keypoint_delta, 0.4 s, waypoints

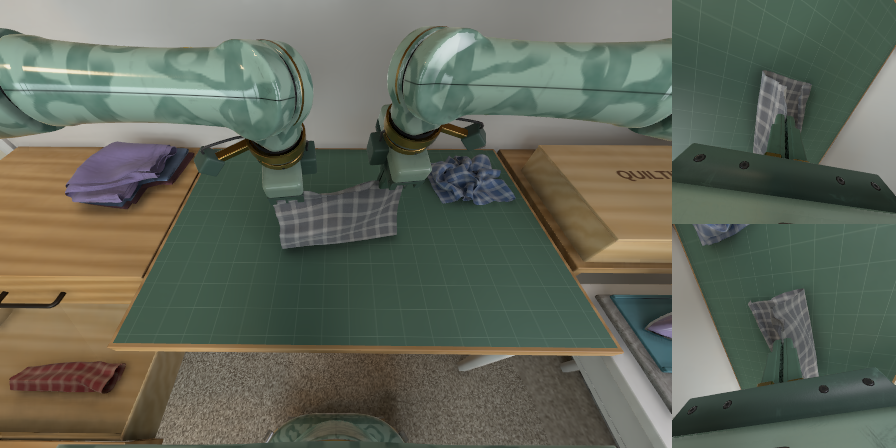R 87 299 336, -5 94 33, 13 33 -93, 2. L -76 303 310, -4 94 33, -12 -33 94, 2. Base. Head 0 52. Camera 1280, 0 78 62, 100 0 0

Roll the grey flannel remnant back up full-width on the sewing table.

R496477537495480534493483545 L495477538495480536493483547 B500500500 E500500
